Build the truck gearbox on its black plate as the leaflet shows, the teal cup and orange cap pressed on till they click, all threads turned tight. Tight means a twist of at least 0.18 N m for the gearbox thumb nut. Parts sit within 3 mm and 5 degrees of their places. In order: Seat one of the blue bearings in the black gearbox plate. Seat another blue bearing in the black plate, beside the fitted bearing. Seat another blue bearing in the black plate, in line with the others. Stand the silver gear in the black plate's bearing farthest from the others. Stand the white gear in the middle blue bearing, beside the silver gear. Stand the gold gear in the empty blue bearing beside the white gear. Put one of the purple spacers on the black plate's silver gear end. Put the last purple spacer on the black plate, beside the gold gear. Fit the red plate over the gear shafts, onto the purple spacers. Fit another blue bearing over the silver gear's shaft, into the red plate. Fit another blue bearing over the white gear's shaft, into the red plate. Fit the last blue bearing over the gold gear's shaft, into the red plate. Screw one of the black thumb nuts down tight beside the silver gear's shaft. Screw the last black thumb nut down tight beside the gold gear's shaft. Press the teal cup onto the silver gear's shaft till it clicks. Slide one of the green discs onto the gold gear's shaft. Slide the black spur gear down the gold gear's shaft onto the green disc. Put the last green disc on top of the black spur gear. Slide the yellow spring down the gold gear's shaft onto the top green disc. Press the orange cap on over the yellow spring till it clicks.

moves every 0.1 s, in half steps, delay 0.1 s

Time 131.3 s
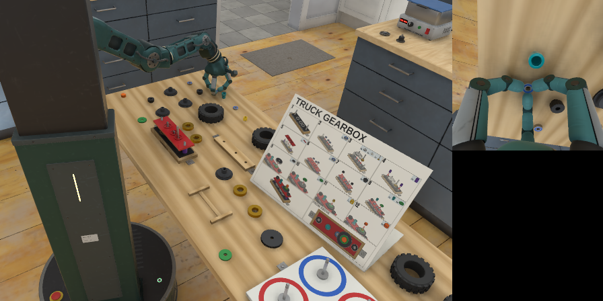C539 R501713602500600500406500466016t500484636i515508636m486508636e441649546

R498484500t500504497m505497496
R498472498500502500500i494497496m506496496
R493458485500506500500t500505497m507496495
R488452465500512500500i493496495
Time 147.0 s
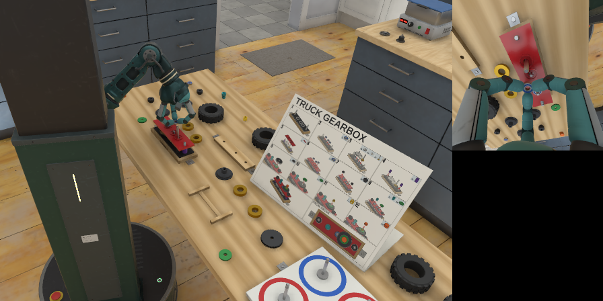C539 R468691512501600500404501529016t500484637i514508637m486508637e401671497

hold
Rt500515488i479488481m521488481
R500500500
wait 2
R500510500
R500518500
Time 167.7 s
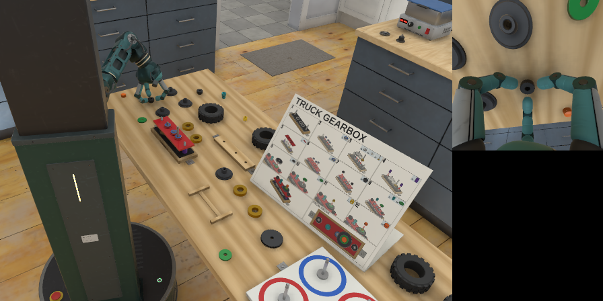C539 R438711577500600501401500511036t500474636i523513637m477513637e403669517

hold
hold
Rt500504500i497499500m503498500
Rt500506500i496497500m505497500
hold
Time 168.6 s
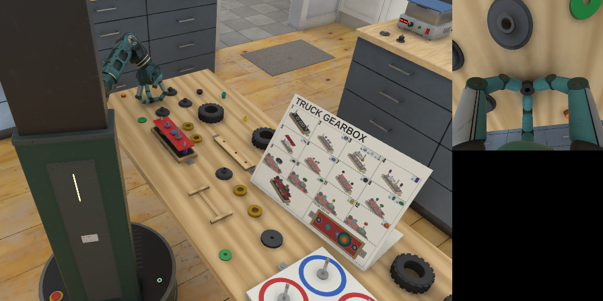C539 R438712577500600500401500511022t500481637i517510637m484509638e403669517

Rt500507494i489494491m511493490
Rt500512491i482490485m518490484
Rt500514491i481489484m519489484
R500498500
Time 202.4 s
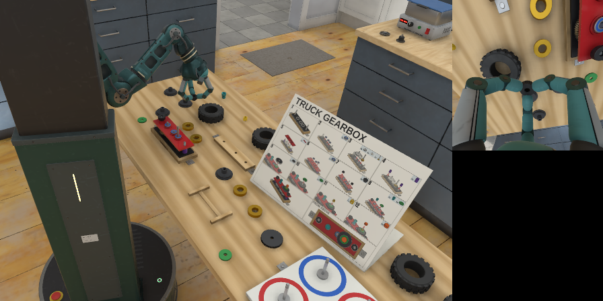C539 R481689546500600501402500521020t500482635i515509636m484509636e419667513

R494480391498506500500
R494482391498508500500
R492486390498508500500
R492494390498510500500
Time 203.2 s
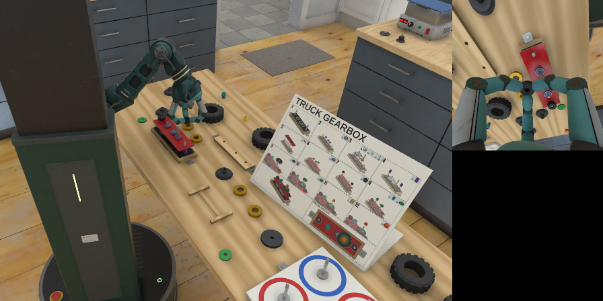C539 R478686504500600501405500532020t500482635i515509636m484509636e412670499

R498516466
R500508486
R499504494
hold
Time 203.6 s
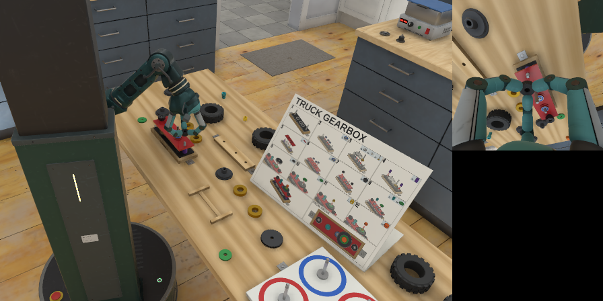C539 R478690495500600500406500535020t500482635i515509636m484509636e408671497

hold
hold
R500508500
R500516498
R500520498
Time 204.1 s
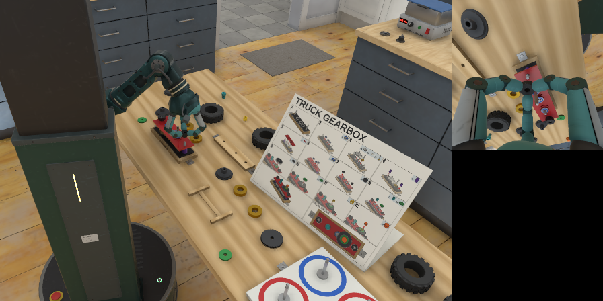C539 R478692495500600500406500535020t500482635i515509636m484509636e407671497

R498518500
R498516500
R500514500
R502512500
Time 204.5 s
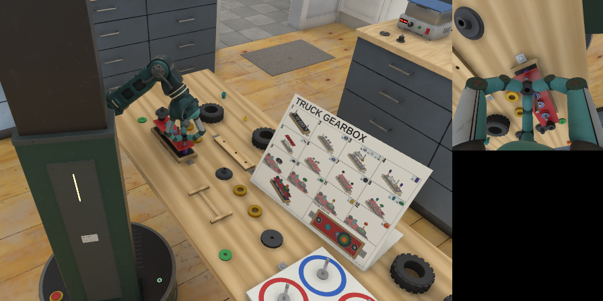C539 R477695495500600500406500535020t500482635i515509636m484509636e405671497

R500510500
R500508500
R500506500
R500506500
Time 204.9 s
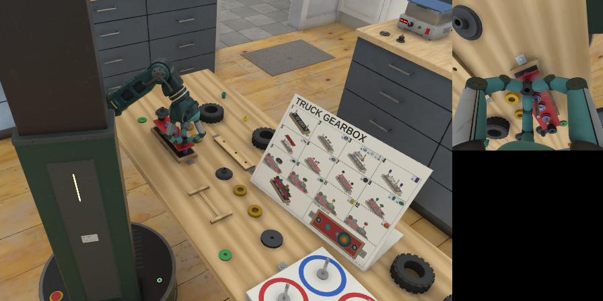C539 R478697495500600500406500535020t500482635i515509636m484509636e404671496

R500508500
hold
hold
Rm519488483
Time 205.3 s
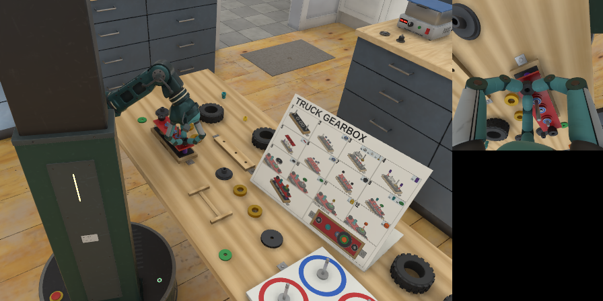C539 R478698495500600500406500535020t500482635i515509636m484509636e403671496

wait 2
R500502500
R500504500500508500500
R500504500500548500500
R500504500500590500500
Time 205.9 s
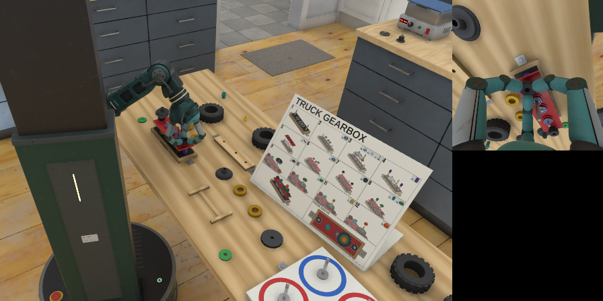C539 R478698495500600500411500546020t500482635i515509636m484509636e404671497

R500504500500614500500
R500504500500612500500
R500504498500574500500
hold
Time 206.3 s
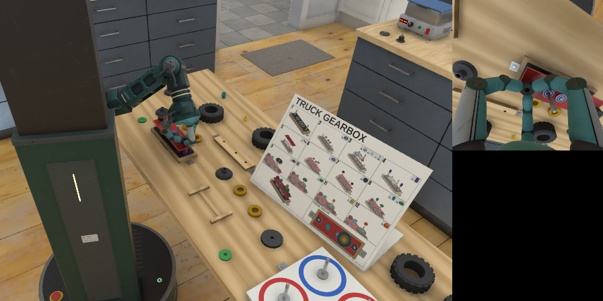C539 R478698495501600500458500591020t500482635i515509636m484509636e411670499

hold
hold
R500510498t500506496i490493492m511493492
R500514500500492502500t500499500i499500500m501500500
R500516500500454502500i501500500m499500500
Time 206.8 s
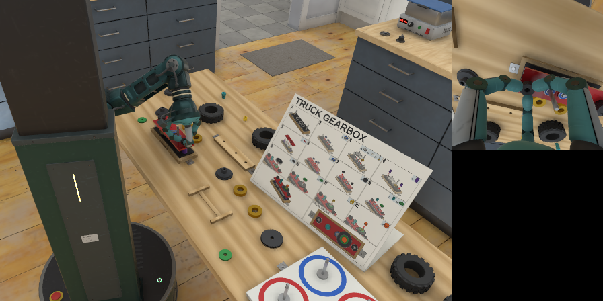C539 R478698495501600500463501593020t500482635i515509636m484509636e413670499

R498514500500420502500t500498501i501501501m498501501
R489508510500436500500t500498500i502501500m498501500
R479502518500472500500t500498500
R478500500
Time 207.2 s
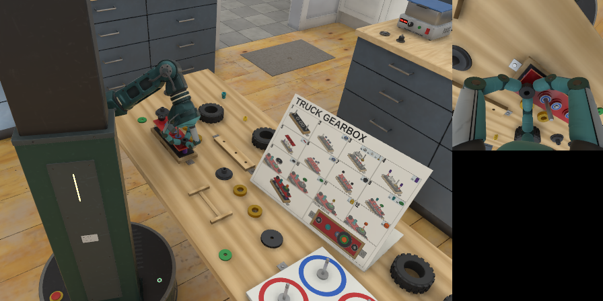C539 R477700496500600500431500572024t500479635i517510636m482510636e406671498

R486502478
R505502469500500500500t500506498
R528500475
R539500493
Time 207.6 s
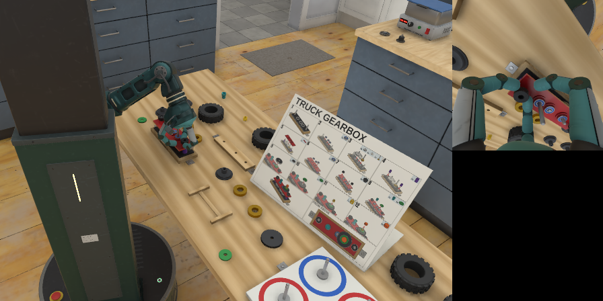C539 R475700493500600500429500570028t500478635i518510636m479512637e404671497

R539502514m507496498
R517502532
R492500540
R473500533i493496498m500500499
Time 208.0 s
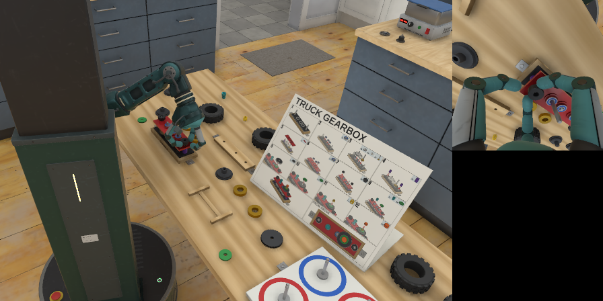C539 R481700494499600500429500570029t500479635i524514637m482510636e409671498

R463502510i492495498m499500500
R468502481
R477504461i499500500
R498502462t500508497i501501500
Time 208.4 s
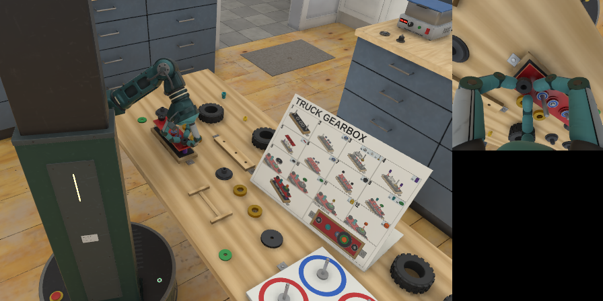C539 R476700496500600500429500570026t500475637i516509636m482510636e404671497

R522500474t500505498
R538500496t500501500
R541502514t500499501m508496498
R519502529t500498501m507496497
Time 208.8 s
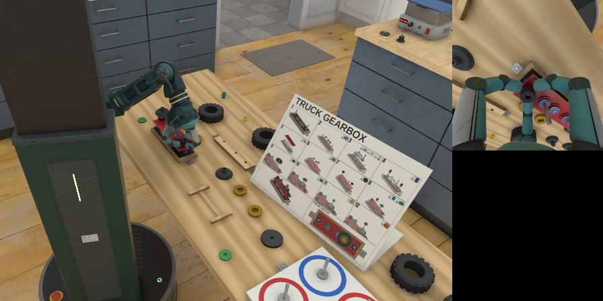C539 R479700493500600500429500570027t500481634i518510636m479512637e409671498

R494500537m502499499
R473500533i493496498
R464502512i492496498
R469502483
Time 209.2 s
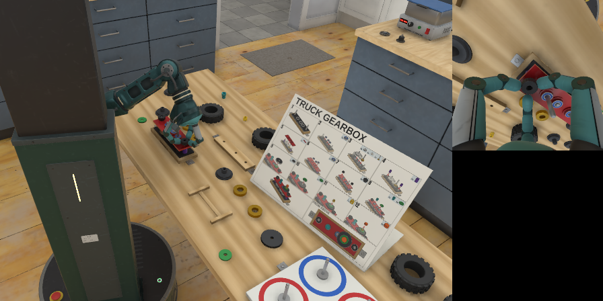C539 R478700498501600500429501570028t500476637i519511636m483510636e406671498

R477504461t500506498i499500500
R498502462t500508497
R522500474t500505497i502501500
R538500496t500501499
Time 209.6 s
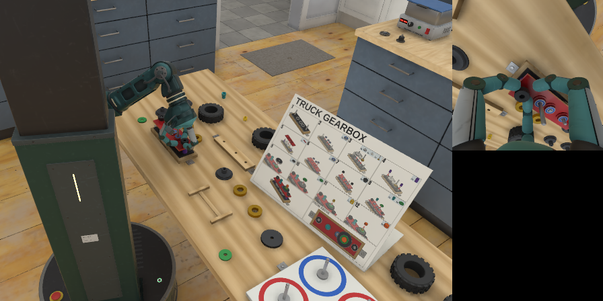C539 R475700493500600500429500570027t500479635i516509636m477513638e404671497

R541502514t500499500m507496497
R519502529t500498501m507496497
R494500537m502499500
R473500531i493496499
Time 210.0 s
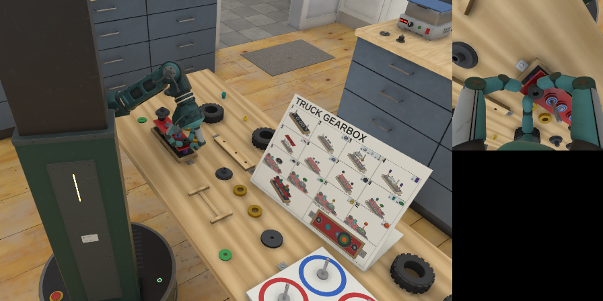C539 R480700495500600500429500570029t500480635i524514637m483510635e409671498

R464502512i492495498m499501501
R469502483
R477504461t500506498i499500500
R497502460t500508497i501501500
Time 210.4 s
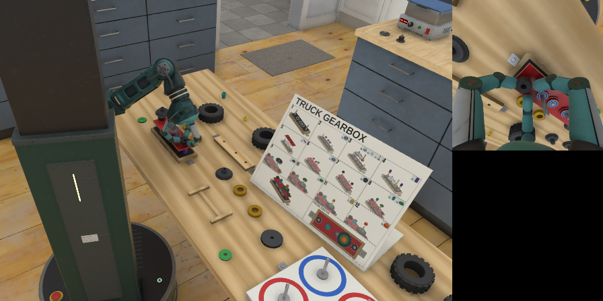C539 R477700497501600500429501570028t500473637i516509636m482510636e405671497

R522498474t500506498
R538500496t500501500m505497498
R541502516t500499500m508495496
R519502529m508496496
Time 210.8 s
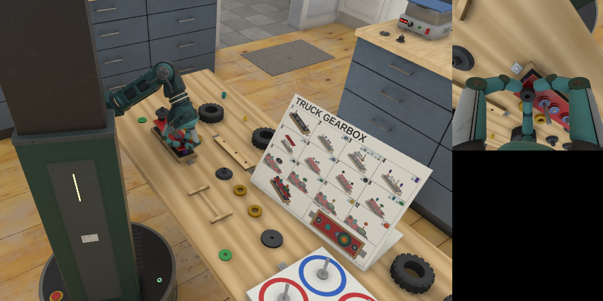C539 R479700493500600500429500570026t500481635i518510636m479512637e409671498

R494500539t500498500m502499499
R473500531i493496498
R466502514i492496497m499501501
R484502488t500502500i495497498
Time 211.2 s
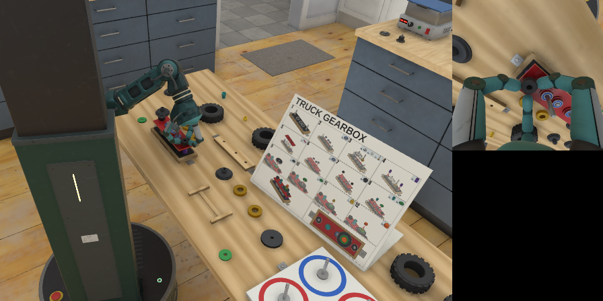C539 R478700498501600500429501570027t500478635i520512637m483510635e408671498

R500504476t500506498i499500500
R503502479t500507498i501501501
hold
Rt500501499
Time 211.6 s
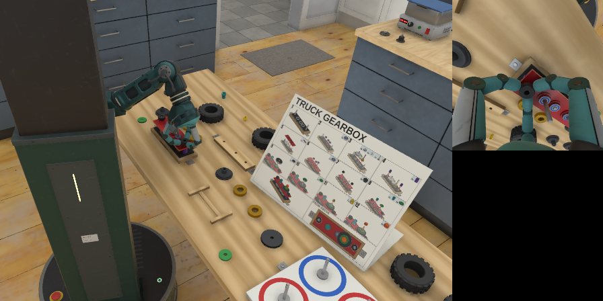C539 R477700495500600500429500570024t500479635i517510636m482510636e406671497

hold
hold
hold
R488500512t500499501
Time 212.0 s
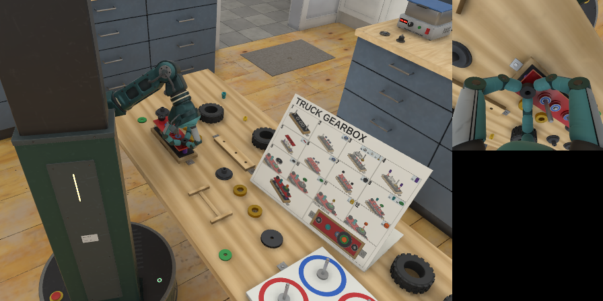C539 R478700495500600500429500570024t500480634i518510636m482511636e406671497

R479500520
R478500500
R484504476t500505498
R503504469t500507497
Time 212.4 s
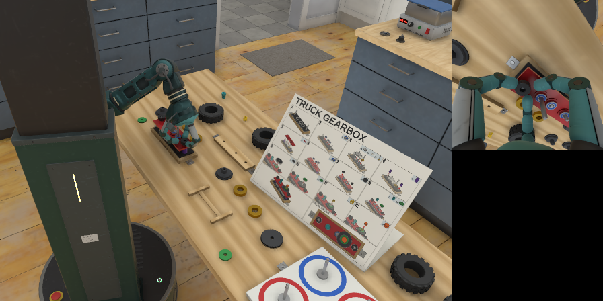C539 R476700496501600500429501570028t500474637i518510636m482511636e404671497

R526500475
R539500493t500501500
R540502512t500499501m507496498
R517502530m507496498
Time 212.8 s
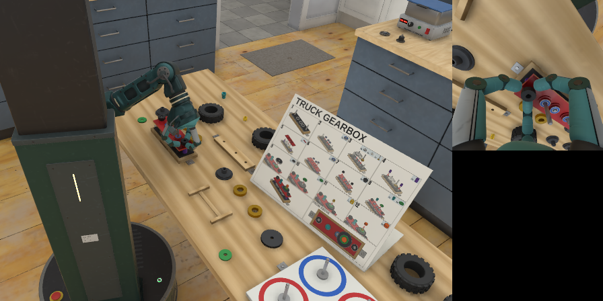C539 R479700493500600500429500570028t500481635i518510636m477513638e407671497

R492500540t500499500m502499499
R473500533i494496498
R465500512i493496497m499501500
R468502481
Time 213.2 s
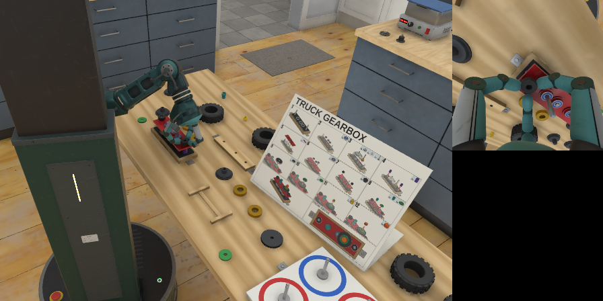C539 R478700498501600500429501570027t500478636i520512637m483510636e407671498

R477504461t500506497i499500499
R498502462t500508496i501500500
R522500474t500505498
R538502496t500501500
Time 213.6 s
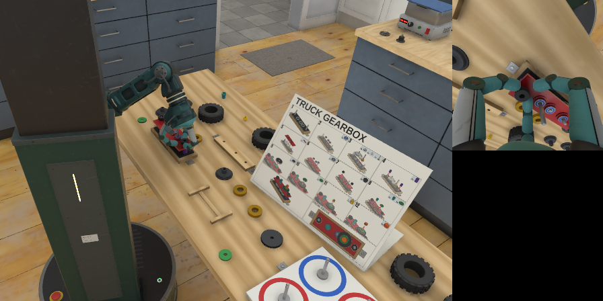C539 R476700493500600500429500570028t500480634i517510636m476514638e405671497

R541502514t500499501m508496497
R519500529t500498501m507496497
R494498537m502499499
R473500533i493496498
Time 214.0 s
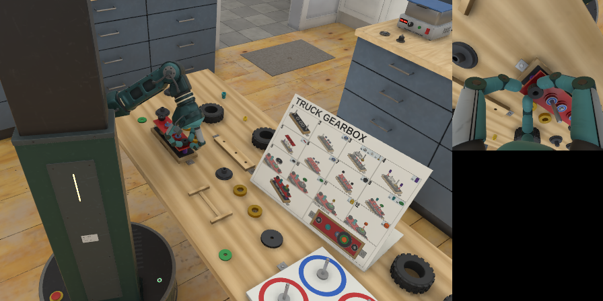C539 R480700495500600500429500570029t500480635i524514638m483510636e409671498

R464502512i492495497
R469504483
R475506462t500506498i499500500
R498502462t500508497i501501501m499500501
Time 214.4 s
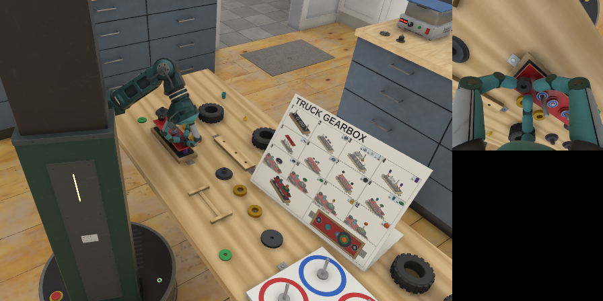C539 R476700497501600499429501570028t500473637i516509635m482510636e405671497

R524498474t500506498
R540500495t500501500
R541502514t500499500m508496497
R519502529m507496497
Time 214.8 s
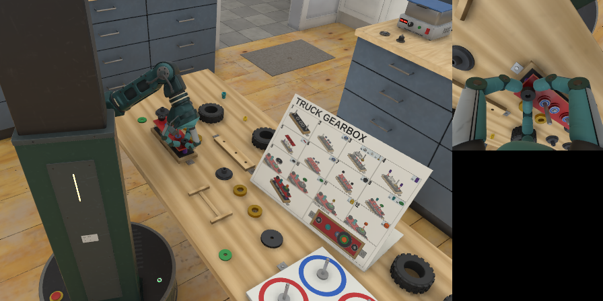C539 R480700493500600500429500570027t500481635i518511637m479512638e409671498

R494500537m502499499
R473500533t500499500i493496497
R464502512i492495497
R469504483
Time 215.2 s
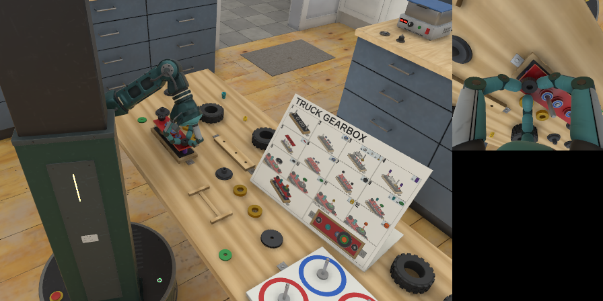C539 R478699498501600500429501570028t500476636i519511637m483510636e406671498

R475506462t500506498i499500500
R498502462t500508497
R522498474t500505498i502501501
R540500495t500501500
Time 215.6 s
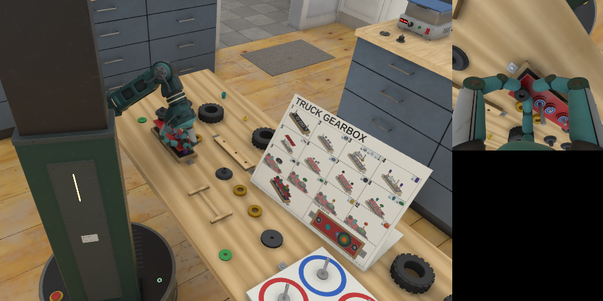C539 R475700493500600500429500570028t500480635i517510636m476514638e405671497

R541502514t500499501m507496497
R519502529t500498501m507496497
R492500540i497498499m502499499
R473500533i493496497
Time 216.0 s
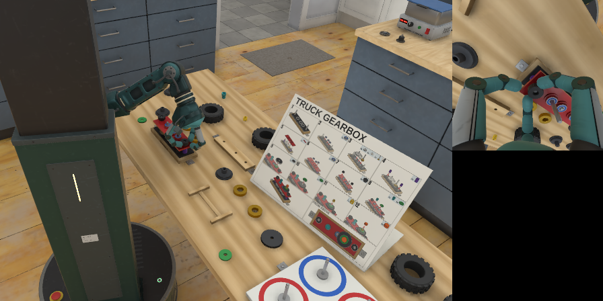C539 R481700494499600499429500570029t500480635i524514638m482510636e409671498

R464502512i492495497
R468502481m499501500
R475504462t500506497i499500500
R497502460t500508497i501501501
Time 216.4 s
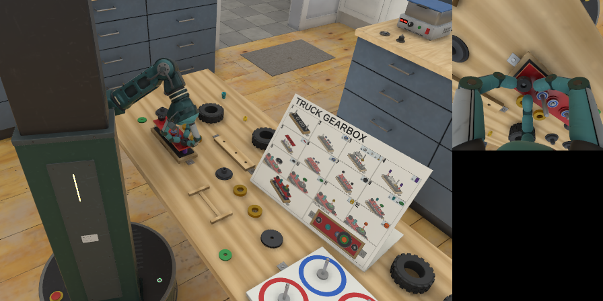C539 R476700496500600500429501570027t500474637i516509635m482510636e404671497

R520500474t500506497
R522500498t500501500m505497499
R515502516t500499501m508495498
R503502516t500498501m508495497
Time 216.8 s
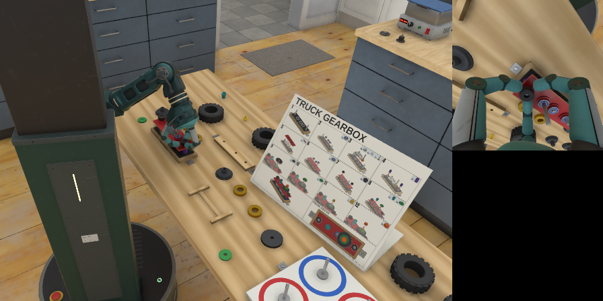C539 R478700494500600500429500570026t500481634i517510636m478513637e406671497

hold
R496498503m501499499
hold
hold
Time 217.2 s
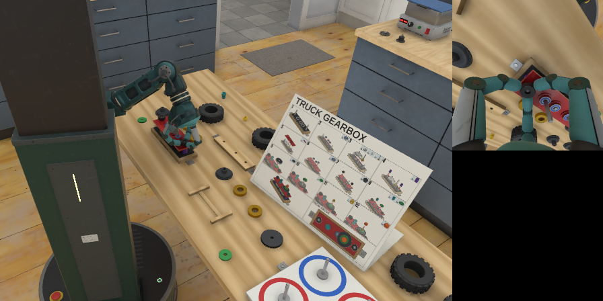C539 R478700495500600500429500570025t500479635i518510637m482510636e406671497

hold
Rm499500500
R502502500
hold
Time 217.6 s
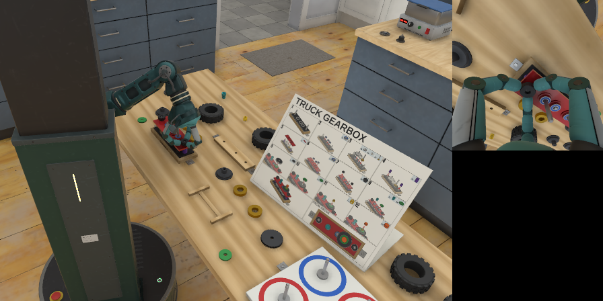C539 R478700495500600500429500570025t500479635i518510637m482510636e406671497

hold
hold
R487498510
R477498518i500500499
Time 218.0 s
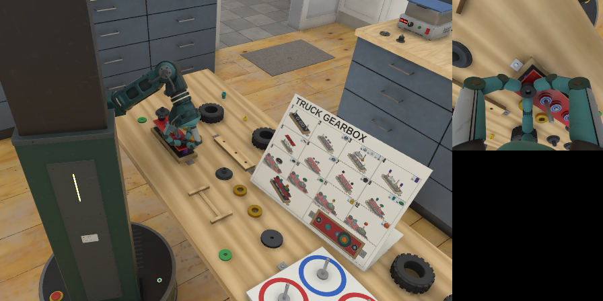C539 R477700496500600500429500571025t500479635i518510637m482510636e406671497

R478500500
R484502476t500505498
R503502469t500507497
R526502475
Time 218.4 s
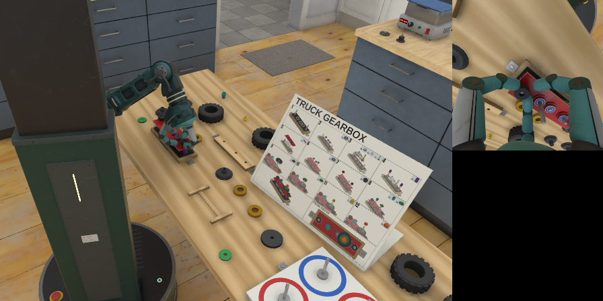C539 R475700494500600500429500570028t500478636i518510636m479512637e404671497

R539502493t500501500
R538502512t500499501m507496498
R517500530m507496498
R492500540t500499500m502499499
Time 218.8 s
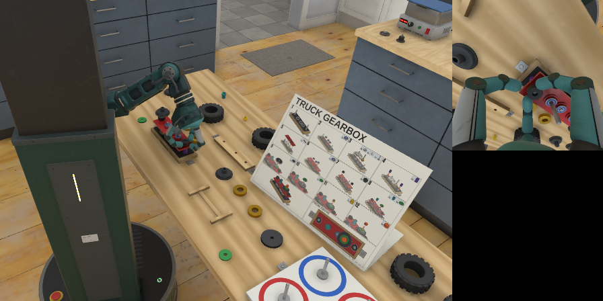C539 R481700494499600500429500570029t500480635i523513637m481511636e409671498

R473500533i493496498
R464502512i492495498
R468502481
R475504462i499500500m499501501
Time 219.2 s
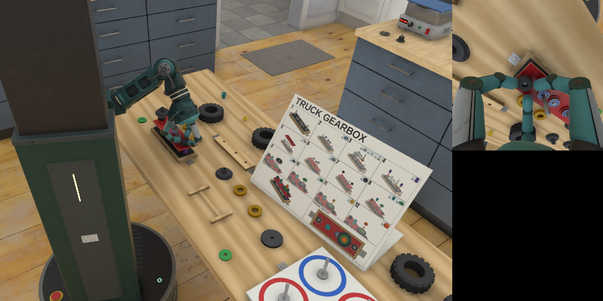C539 R476700497501600500429501570027t500473637i516509636m482510636e405671497

R498502462t500508497i501501500
R524500474
R540502495t500501499m505497498
R541502514t500499500m508495497
